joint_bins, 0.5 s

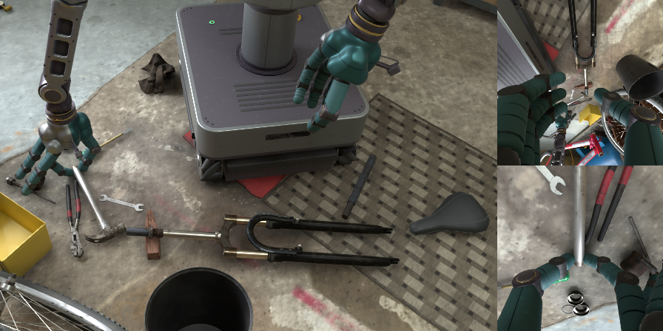R joints 69 116 -28 31 48 17 -26, 181 -652 30, 0 -2 -100, 35 -94 2, 16, tips 0 -26 233, 37 164 207, 0 19 235, -37 160 210. L joints -9 72 -9 114 135 8 35, 501 -17 512, 0 -29 -96, 96 -26 8, 59, tips 0 45 232, 37 -42 235, 0 -42 235, -37 -41 235. Torso joints 15. Camera 1372 -420 1402, -62 18 -76, 20 98 7

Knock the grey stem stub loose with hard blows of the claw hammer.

128 128 128 128 128 128 128 0 128 139 123 128 115 137 128 113 121 128 114 139 128 128 128 128 128 128 128 74 128 128 128 128 128 128 128 128 128 128 128 128 128
